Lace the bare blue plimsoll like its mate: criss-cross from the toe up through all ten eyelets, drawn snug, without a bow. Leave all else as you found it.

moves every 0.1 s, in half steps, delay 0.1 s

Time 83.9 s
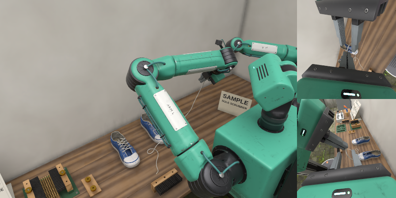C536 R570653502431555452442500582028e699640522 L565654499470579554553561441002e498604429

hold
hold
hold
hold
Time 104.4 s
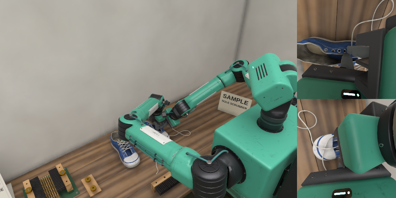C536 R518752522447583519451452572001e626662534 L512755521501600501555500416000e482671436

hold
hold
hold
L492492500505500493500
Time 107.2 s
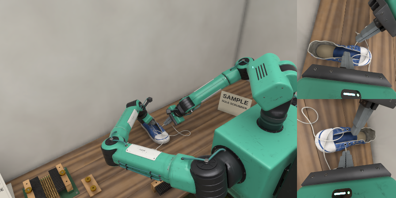C536 R524748524447583520451452573001e633659535 L507745524547583531554500416000e467683415

hold
hold
hold
R500500498499498504500
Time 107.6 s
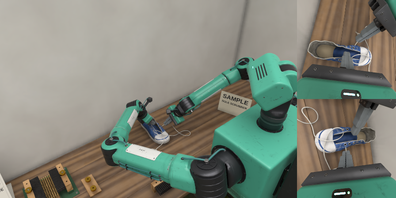C536 R524748524447583520451452573001e633659535 L507745524547583531554500416000e467683415

R495502497498498509500
R495504495499498506500
R493504497
R493502497500500502500
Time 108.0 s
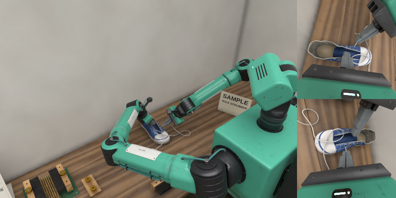C536 R523748524444581518452450572001e634661536 L507745524547583531554500416000e467683415

R493502495
R493504497
R491504498
R489508496
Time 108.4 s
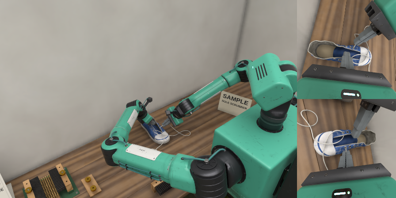C536 R521750523443580518452450572001e632662535 L507745524547583531554500416000e467683415

R489510494
R491508496e481502496
R494502499
R498500498
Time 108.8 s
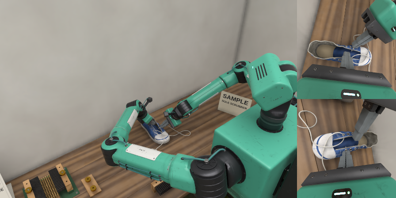C536 R518752523443580518452450572001e629664535 L507745524547583531554500416000e467683415

hold
hold
hold
hold
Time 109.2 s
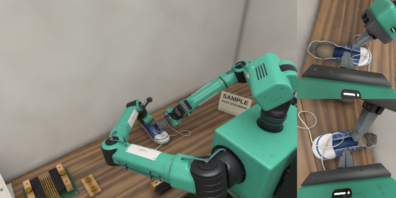C536 R518752523443580518452450572001e629663534 L507745524547583531554500416000e467683415

L502504502494500509500
L501508504486500519500
L501510506483500524500
L501512506481500528500
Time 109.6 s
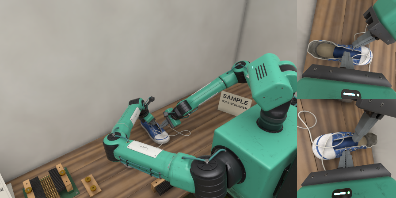C536 R518752523443580518452450572001e629664534 L507747525539589525554500416000e469680419

L501512504482500530500
L501514504482500530500
L504520499481500528500
L507522494481500526500
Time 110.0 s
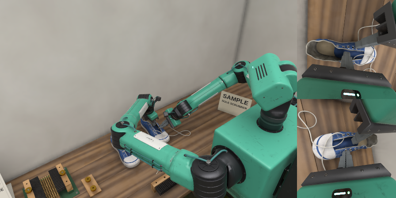C536 R518752523443580518452450572001e629664534 L507750526518598512554500416000e475674429

L509518486486500521500
L514510479493500514500
R500498498 L515504474
L514500477498500500512
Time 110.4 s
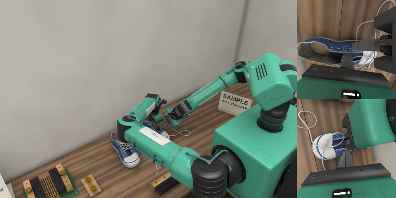C536 R518752523443580518452450572001e629664534 L510754523505600503554500416000e481672435

L509498484
hold
hold
L502498500
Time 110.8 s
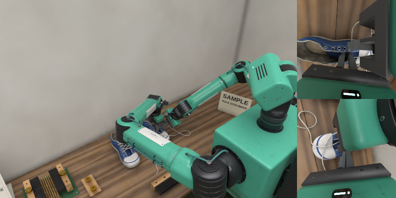C536 R518752523443580518452450572001e629663534 L511754520505600503554500416012e479672434

L507500503
L511502506
L509502502
L506502499
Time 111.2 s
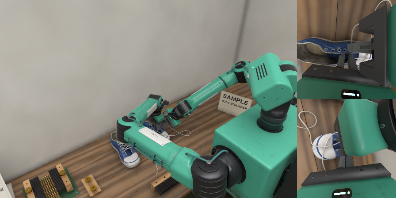C536 R518752523443580518452450572001e629663534 L512754521505600503554500416012e480672435

hold
L502500498502500500488
hold
L502500498500500500500
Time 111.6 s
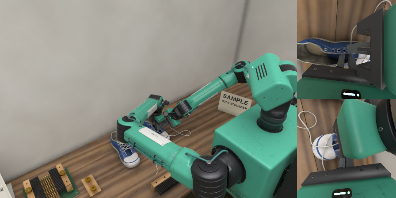C536 R518752523443580518452450572001e629663534 L512755521505600503554500416004e480672435

L502500498
hold
hold
R502498498500500500511
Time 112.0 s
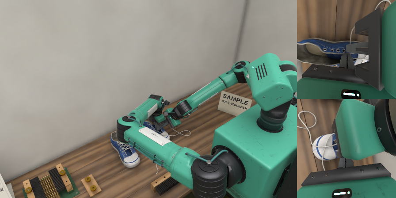C536 R518752523443580518452450572001e629664534 L513755521504600503554500416002e480672435

hold
hold
hold
R510496500497496505500
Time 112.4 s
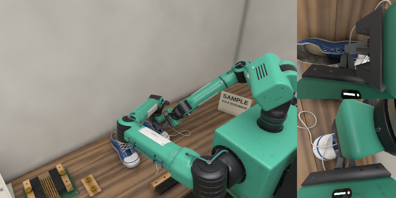C536 R518752523443580518452450572012e629663534 L513755521504600503554500416002e480672435

R525492503490490512500
R535486509481486518500 L498498498497500505500
R531486514475486517500 L495498495491500514500
R521488512474488514500e504438501 L492498493489500517500e520496516
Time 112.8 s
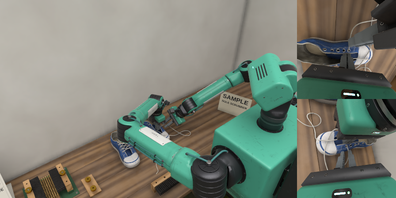C536 R524750524435576506452453574012e638663536 L512755521502600501554500416002e481672435

R509490512480492510500e464416495 L494498493491500514500e523488522
R500490510485496507500 L492498493494500511500
R502488510485496505500e419400474 L495496495494500509500
R511490512485496505500e456446483 L494498493493500508500
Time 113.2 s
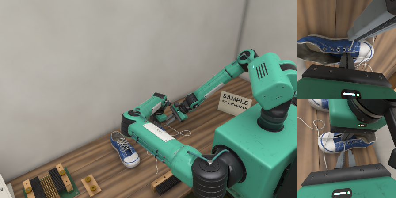C536 R525748528429570492451460577012e634647535 L511755520492600495554500416002e485669439

R519492512475490505500e480478492 L494498493497500505500
R517488523469488507503e496508501 L493496495
R503486534466490503500e490524502 L487494507
R490484549466494495493e473526497 L481492524502500498500
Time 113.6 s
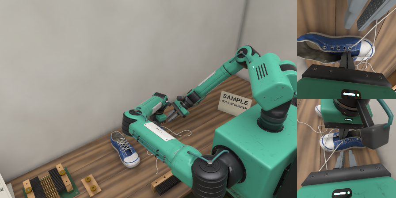C536 R528746533427563474448473581015e630641533 L509754520489599493554500416002e486668440

R466484562474498483500e440524488 L473490538506500491500
R447486568483500475500e418532480 L471486545509500486500
R446488556489502478500e422538479 L468478543511500485500
R461492539491504486500e441538482 L473470538513500485500
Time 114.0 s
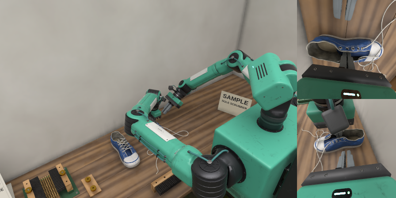C536 R520743547436566461444495583006e620646531 L504752529496600497554499416002e488670442

R481494518 L484460522510500488500
L491456508507500492500
R502496498500500502504 L498470500505500495500
R502496498500500500504 L499488496502500498500
